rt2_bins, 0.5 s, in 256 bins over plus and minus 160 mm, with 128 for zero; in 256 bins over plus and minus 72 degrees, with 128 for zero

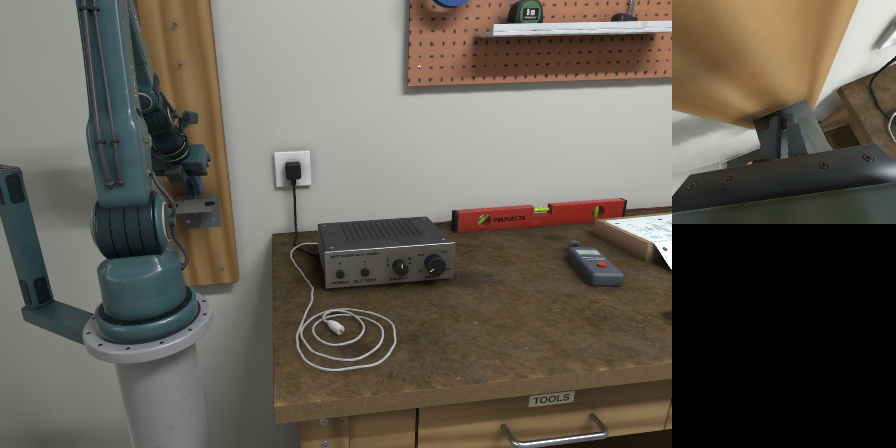R 331 221 1004, 58 27 -77, 43 -91 0, 10. Camera -396 -538 1271, 82 46 -34, 48 -88 -3

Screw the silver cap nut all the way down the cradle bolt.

0 128 128 128 128 128 76 239
